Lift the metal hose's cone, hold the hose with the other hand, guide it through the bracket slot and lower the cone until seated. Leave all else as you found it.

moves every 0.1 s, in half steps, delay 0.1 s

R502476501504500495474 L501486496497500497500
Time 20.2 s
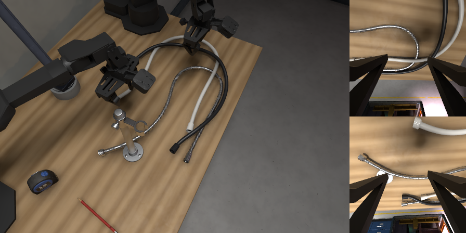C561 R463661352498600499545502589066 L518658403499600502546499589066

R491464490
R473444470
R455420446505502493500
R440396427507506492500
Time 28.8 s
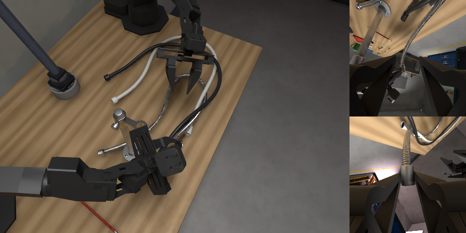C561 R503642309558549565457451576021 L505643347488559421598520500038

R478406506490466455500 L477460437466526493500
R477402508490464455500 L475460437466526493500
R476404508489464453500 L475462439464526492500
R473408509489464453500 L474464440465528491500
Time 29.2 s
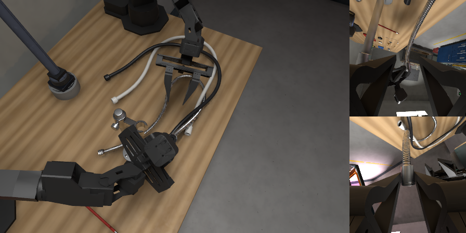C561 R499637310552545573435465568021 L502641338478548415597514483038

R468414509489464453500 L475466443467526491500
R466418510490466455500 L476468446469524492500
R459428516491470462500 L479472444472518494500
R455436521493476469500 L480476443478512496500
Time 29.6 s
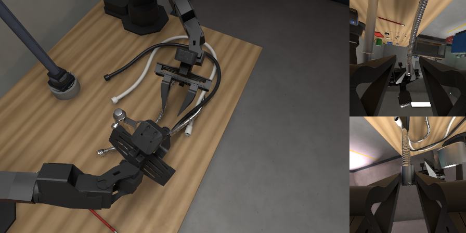C561 R495632313544541580417483554021 L499641330468536413594506467038

R463444518496484477500 L483474455
hold
hold
hold
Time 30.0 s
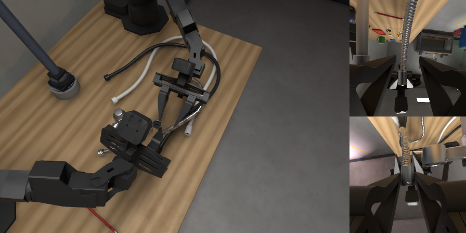C561 R491629315539540583411493545021 L497642324463531412593502462038

hold
R488454497502500484500 L492476482491500496496
R488450491502502479500 L485480473490498494500
R486444486499504474500 L478484463490498492500
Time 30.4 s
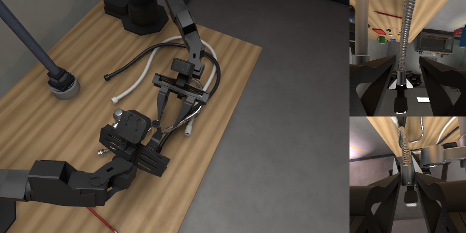C561 R490629315539540583411494544021 L497641323464531412593502462035

R486440482500504472500 L473484459490498492500
R484440481500504472500 L473480459490500492500
R485444483501504475500 L480480464
L488476476
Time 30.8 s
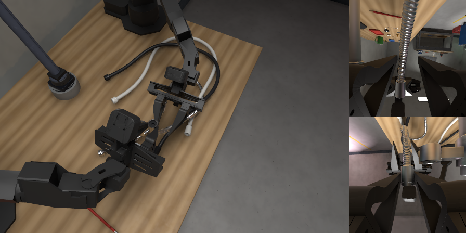C561 R489626314543537583411503545021 L494644318466530411593499464034

L493474484
hold
L498468495494500498466
hold
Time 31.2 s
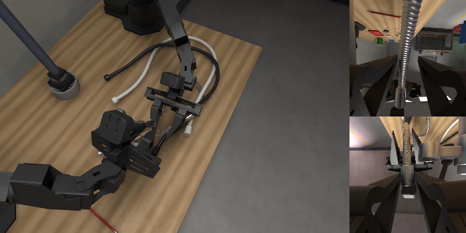C561 R488625313545535582411507545021 L493645316466530411593497463034

hold
hold
hold
hold
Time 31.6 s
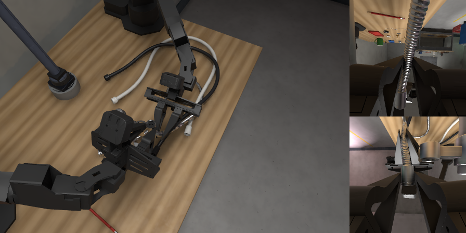C561 R488625313545535582411507546021 L493645316466531411593497463011

R492460499500500489500 L500466494
R489460502498500484500 L494468489
R484462507494500476500 L487472484
R481464510493500474500 L483474478
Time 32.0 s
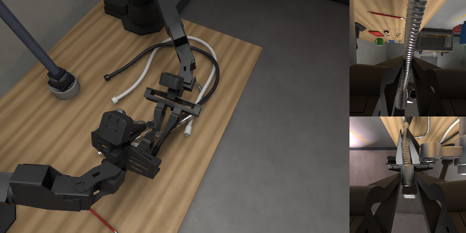C561 R488625312545535582411508546021 L492645315466531411593497463010

R480464512493500474500 L482474476
hold
hold
R487460510
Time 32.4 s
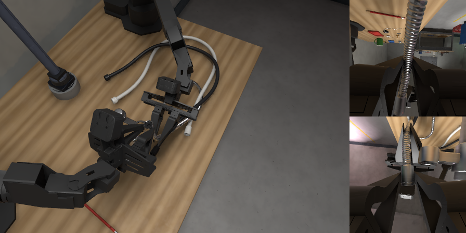C561 R487626313549534580413519545021 L491646313466531411593497463010

R487460510502498490500
L494468493
hold
hold
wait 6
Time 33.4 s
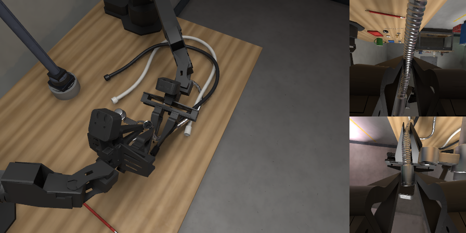C561 R487626312549534580413520545021 L491646312466531411593496463010

hold
hold
hold
hold
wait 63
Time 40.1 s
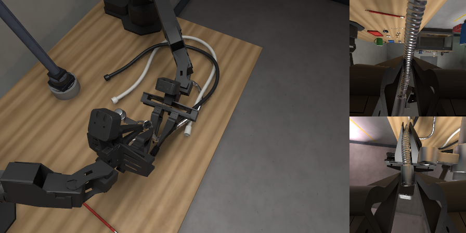C561 R487626313549534580413520545021 L490646312466531411593496463010

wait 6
R484462519504498489500 L488464508
R478462528507498488500 L481462521491500501500
R470464533 L473462526
R467460534506496490500 L469456524
R466462527 L469456518
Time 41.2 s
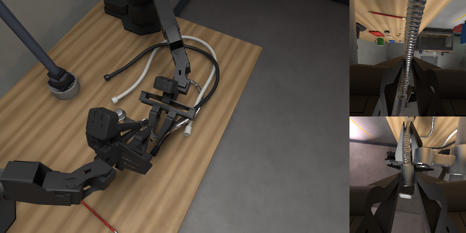C561 R485627315550533580413520546021 L489647314466530411593497463010

R468468522 L471460514
R471472519 L474464511
R476474518 L479468509
R477476519 L482468508
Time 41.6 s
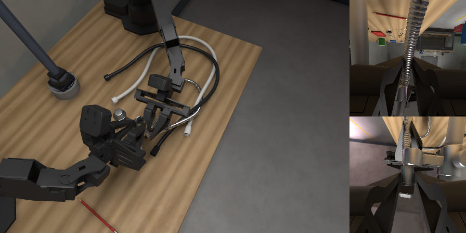C561 R482628316549532581413520545021 L485648316466530411593497463010

R480476518503498493500 L484468507
R486480514506498500500 L484470507
R493480508510496508500 L483466506
R496480505514496518500 L483466506
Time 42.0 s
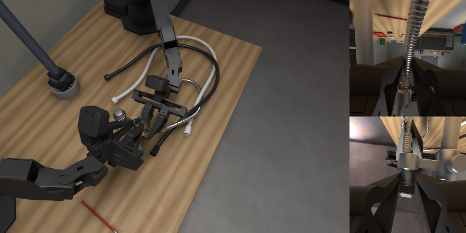C561 R481629317550532581413519546021 L484650317466530411593497463010

R499480504515494523500 L482466508494500498500
R500480504511494517500
hold
R498480506504496501500
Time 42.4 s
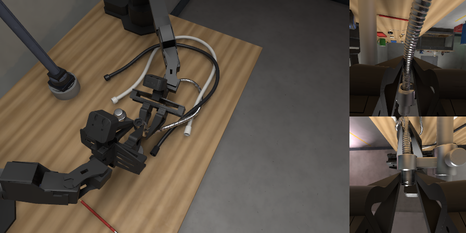C561 R481629316545533583411504546021 L482650318466530411593497464010

hold
hold
R498474499500498494500 L493462502
R498472495499500491517 L494462500
hold
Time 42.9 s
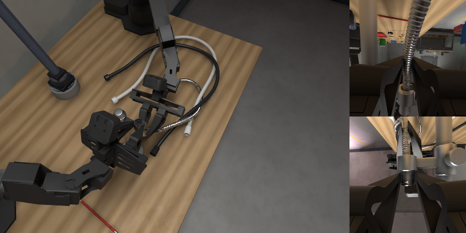C561 R481629316544533584411503546021 L482650318467530411593497464010

L494462498
hold
R494468498 L494464498
R490456492 L494482498494500500500
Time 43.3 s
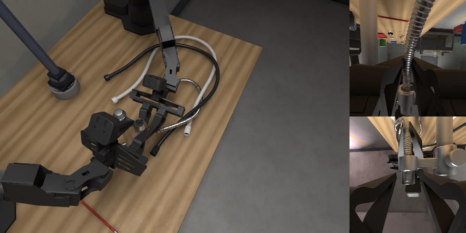C561 R481629316544533583411503546038 L482651318467531411593496464010

R484440481500500489500 L492504499496500500500
R478428468 L492522499
R476422456 L491532501
R475426449 L491524501
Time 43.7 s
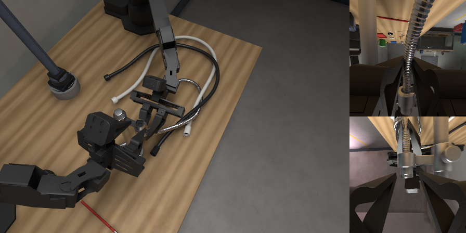C561 R480627314544533584411504545038 L483653318467530410593496464010

R475428449 L491514501499500502500
R474430451 L493506502
R474434457 L493498502
R473438464 L493488502
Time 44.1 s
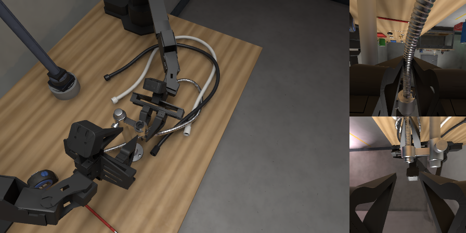C561 R476621307544533584411504546038 L482654318467528410593496465010

R478444470 L493480502
R483450478 L494478500
hold
hold
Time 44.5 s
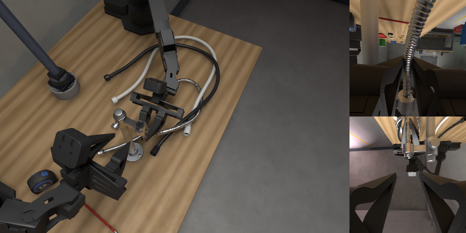C561 R473618302544532584411504546038 L482654318467529410594498465010

hold
L496478500496502499521
L497476501496500499500
hold
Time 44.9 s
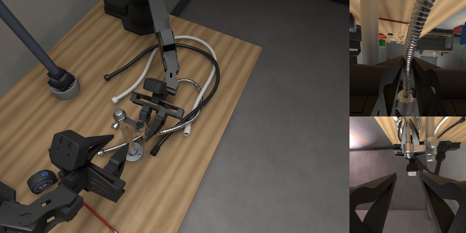C561 R473618301544532584411504546038 L482654318467530411593497465016

hold
hold
hold
hold
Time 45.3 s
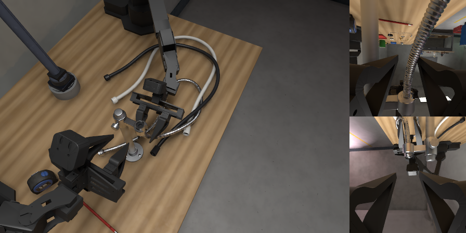C561 R473618301544532584411504546038 L482655318467530411594497465031

hold
L521464530494500500500
L545458561
L566454588502504494500
L584450597513504488500
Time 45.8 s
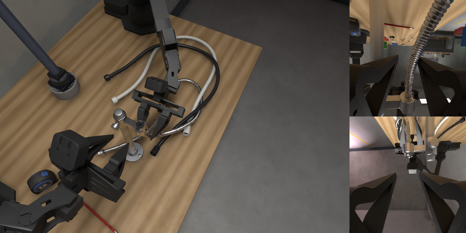C561 R473618301544532584411504546038 L484656323466532412593498463031

L584458593525508480500
L577470584532510474500
L573482578535512471500
L576490575536512469496
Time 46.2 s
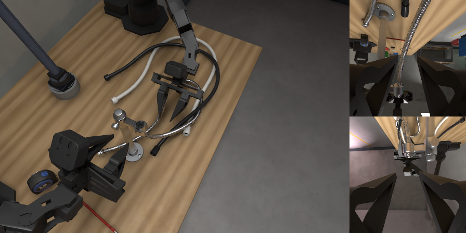C561 R473617301544532584411504546038 L496657337465549420591499459031

L580496574538512470500
L581502573538512470500
L581502573540512470500
L579506572540512470500
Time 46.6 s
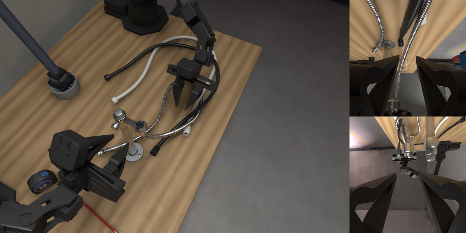C561 R473617301544532584411504546038 L507663349468571437588498452027

L580512570541512473500
L581522568543512474500
L577528567543510474500
L571536564540510475500
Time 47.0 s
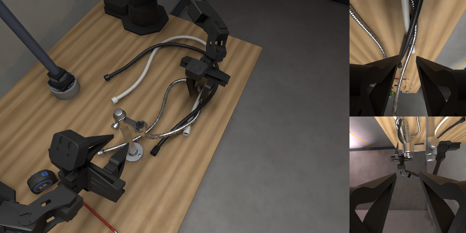C561 R473617301544532584411504546038 L518668361475587459584499445027

L562546561532508478500
L552550553524508483500
L538536534
L522520521
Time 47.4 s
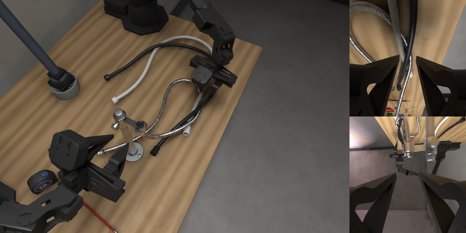C561 R473617301544532584411504546038 L527677370482596477581501441027

hold
L506494502499500497500
hold
L504494500
L506506500
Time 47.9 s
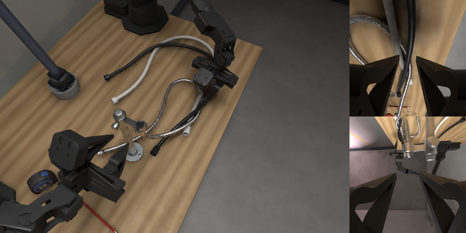C561 R473617301544532584411504546038 L528679372483596479580501441027

L510520502499498497500
L513534505
L514538508499496497500
L515538506497496497500
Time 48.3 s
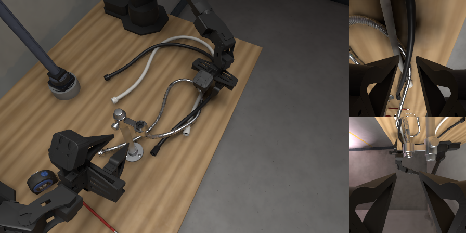C561 R473617301544532584411504546038 L529683372484597480581501441027

L511536504497496497500
L506534500
L503530499496498499500
L503518499
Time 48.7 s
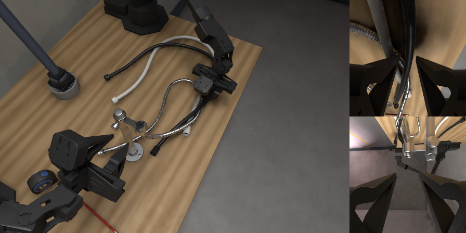C561 R473617301544532584411504546038 L530690373485597479582500442027

hold
L503506499498500499472
hold
hold
hold
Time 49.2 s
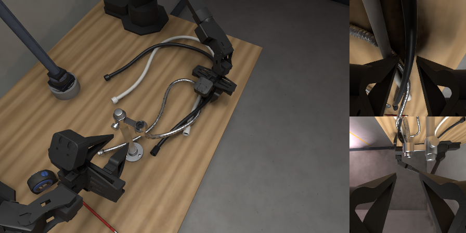C561 R473617301544532584411504546038 L530692373485596478582500443028

hold
hold
hold
hold
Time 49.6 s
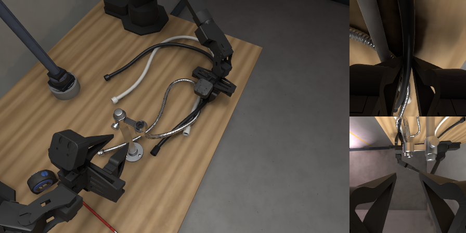C561 R473617301544532584411504546038 L530693373485596478582500443011

L510488497499498497500
L527478496499496497500
L545472496499492497500
L566468496497488497500
L577472500495484496500
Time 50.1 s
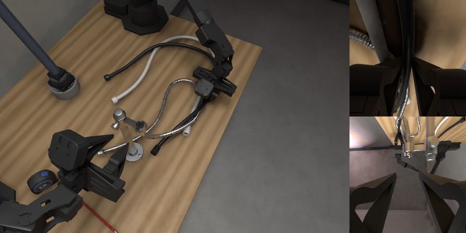C561 R473617301544532584411504546038 L531693373485597480582501443011

L580478505495484496500
L573484505495484496500
L564490506493486495500
L551492503
